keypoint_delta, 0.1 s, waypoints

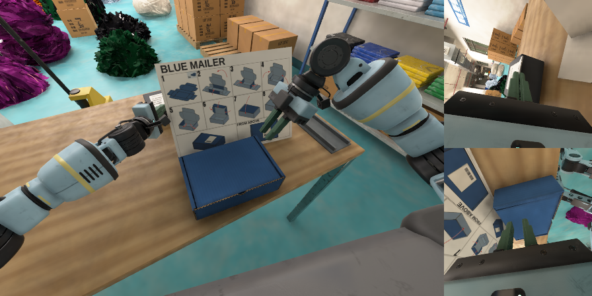R 126 336 339, -47 86 -18, 36 0 -93, 20. L -220 389 519, 18 21 96, 10 97 -23, 0. Base. Head -13 50. Camera 474, 0 77 64, 100 0 0

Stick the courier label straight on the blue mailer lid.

R500500500500500500500500500 L496452509499498500500507498 B500500500 E499500
